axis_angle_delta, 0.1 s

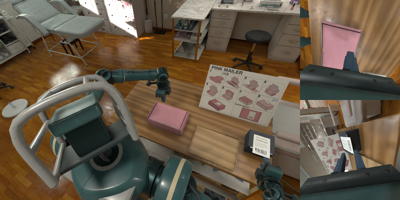R 365 -533 122, 86 0 -51, -51 0 -86, 26. L 526 36 155, 1 0 -100, 100 -1 1, 0. Base. Camera -62 -248 897, 56 37 -74, 45 -89 -10

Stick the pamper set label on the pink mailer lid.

right position: 0.0 -0.1 0.0; rotation: 0.51 -0.86 0.00 0.5
left position: 0.0 0.0 0.0; gripper: 0.0
